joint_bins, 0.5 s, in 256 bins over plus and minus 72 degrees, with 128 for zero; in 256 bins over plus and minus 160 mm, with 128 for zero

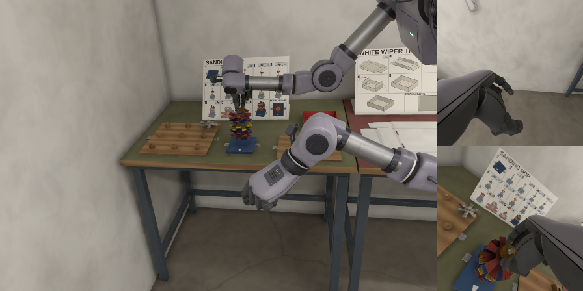R joints 36 -8 58 -43 -98 94, 583 -302 950, 1 1 -100, -6 -100 -1, 26, tips 15 26 124, 22 66 125, 5 67 125, -12 43 56, -28 40 50. L joints -12 10 126 4 -76 45, 421 295 960, 14 -33 -93, -85 -52 6, 36, tips 15 -11 124, 24 -82 126, 5 -43 74, -11 -40 66, -27 -38 59. Torso joints 553. Base. Camera 321 984 1494, 24 -85 -47, -97 -22 -10

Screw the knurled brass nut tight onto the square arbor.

132 128 122 130 124 138 29 129 126 129 128 129 129 128 129 128 128 128 128 128 128 128 128 128 128 128 128 128 97 128 128 128 128 128 128 128 128 128 128 128 128 128 128 128 128 128 128 128
